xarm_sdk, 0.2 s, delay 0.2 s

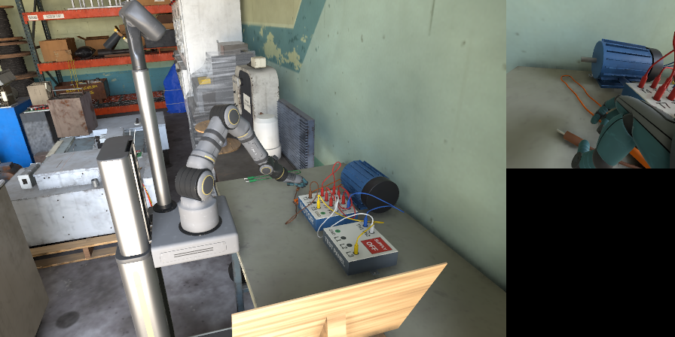R 516 286 30, 31 49 -82, 85 -53 0, 19, tips 14 18 90, 14 61 92, 5 37 62. Base. Camera 39 -1062 764, 18 89 -41, 97 -23 -6
arm.set_servo_cartesian([516.4, 285.9, 29.5, 179.8, -35.0, 58.0])
arm.set_gripper_position(195)
arm.move_thumb(13.7, 17.7, 90.0)
arm.move_index(14.1, 60.7, 91.6)
arm.move_middle(5.2, 36.9, 61.9)
base.move(0.0, 0.0, 0.0)

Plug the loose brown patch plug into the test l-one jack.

arm.set_servo_cartesian([520.5, 293.0, 11.2, 179.8, -35.0, 56.4])
arm.move_thumb(13.8, 17.7, 90.0)
arm.move_index(13.3, 61.5, 91.2)
arm.move_middle(5.2, 37.0, 61.3)
base.move(0.0, 0.2, 0.0)
